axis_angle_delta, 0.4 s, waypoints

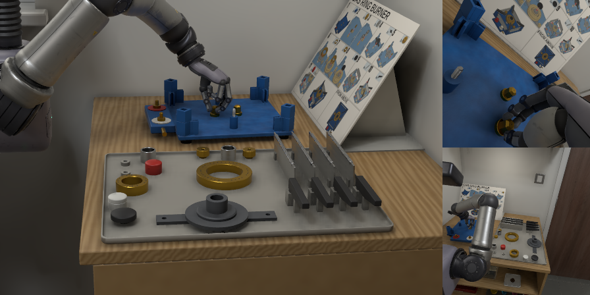R 486 52 41, 0 0 -100, 91 -41 -1, 5, tips 6 30 103, 21 47 105, 5 48 104, -8 34 50. Base. Camera 290 -1520 549, 12 93 -36, 99 -13 2

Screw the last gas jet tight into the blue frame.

position: 0.1 0.1 0.0; rotation: 0.00 -0.01 -1.00 51.0; gripper: 0.0; thumb: 1.5 1.9 -0.7; index: -0.3 -1.0 -0.4; middle: -0.1 -0.9 -0.4; ring: 0.0 0.1 -0.2
